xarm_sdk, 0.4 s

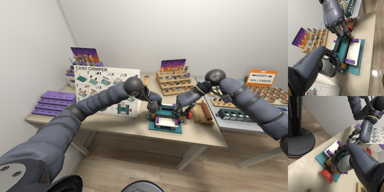R 492 -99 111, 0 -1 -100, -43 90 -1, 19, tips 14 30 124, 23 64 125, 6 65 125, -10 40 64, -21 39 58. L 477 54 111, 0 1 -100, -76 65 1, 18, tips 16 -30 124, 24 -64 125, 6 -62 125, -10 -40 63, -21 -39 57. Base. Camera 131 21 522, 72 18 -67, 25 -97 0
right.set_servo_cartesian([491.9, -98.7, 111.1, -179.4, -0.3, -154.7])
right.set_gripper_position(172)
right.move_thumb(14.0, 30.1, 123.8)
right.move_index(22.9, 64.3, 124.6)
right.move_middle(6.4, 64.6, 124.8)
right.move_ring(-9.6, 40.2, 64.3)
right.move_little(-21.5, 39.2, 58.2)
left.set_servo_cartesian([476.5, 53.7, 111.0, 179.4, 0.5, -130.2])
left.set_gripper_position(160)
left.move_thumb(16.2, -29.9, 123.8)
left.move_index(23.8, -63.8, 125.0)
left.move_middle(6.5, -62.3, 124.5)
left.move_ring(-9.7, -40.2, 63.3)
left.move_little(-20.9, -38.8, 57.0)
base.move(0.0, 0.0, 0.0)

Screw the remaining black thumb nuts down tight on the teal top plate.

right.set_servo_cartesian([490.9, -96.5, 111.0, -179.6, 0.0, -204.1])
right.set_gripper_position(20)
right.move_thumb(18.1, 52.5, 115.3)
right.move_index(22.1, 53.7, 121.3)
right.move_middle(5.3, 52.4, 119.6)
right.move_ring(-9.5, 40.1, 59.9)
right.move_little(-20.3, 40.2, 54.5)
left.set_servo_cartesian([478.1, 52.2, 110.9, 179.6, 0.0, -179.8])
left.set_gripper_position(19)
left.move_thumb(16.1, -50.7, 116.1)
left.move_index(21.8, -53.2, 121.9)
left.move_middle(5.7, -53.8, 121.2)
left.move_ring(-9.6, -40.2, 58.4)
left.move_little(-20.2, -38.8, 54.2)
base.move(0.2, 0.0, 0.0)
